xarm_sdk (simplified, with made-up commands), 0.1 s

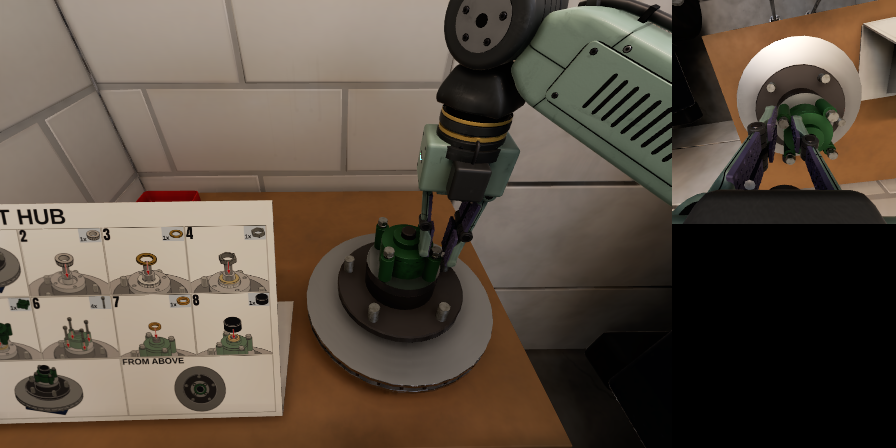R 540 -107 210, 0 0 -100, 9 100 0, 19. Base. Camera 241 6 489, 76 5 -65, 7 -100 0
arm.set_servo_cartesian([539.7, -106.7, 210.2, -180.0, -0.1, 174.9])
arm.set_gripper_position(132)
base.move(0.0, 0.0, 0.0)

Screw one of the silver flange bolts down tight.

arm.set_servo_cartesian([539.7, -106.7, 210.2, -180.0, -0.1, 193.4])
arm.set_gripper_position(47)
base.move(0.1, 0.2, 0.0)
